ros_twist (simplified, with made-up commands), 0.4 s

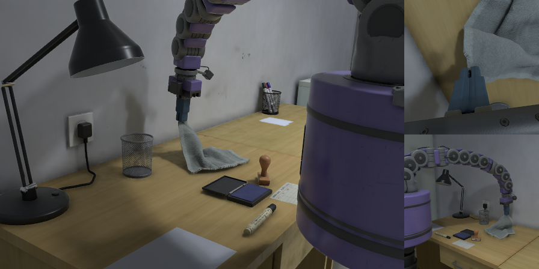R 688 -265 877, 8 0 -100, -99 10 -8, 3. Camera -96 731 1172, 56 -79 -27, -81 -59 4

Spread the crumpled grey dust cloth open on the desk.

twist: {linear: {x: 0.115, y: 0.102, z: -0.097}, angular: {x: -0.05, y: -0.29, z: 0.41}}
gripper: {position: 0.006}
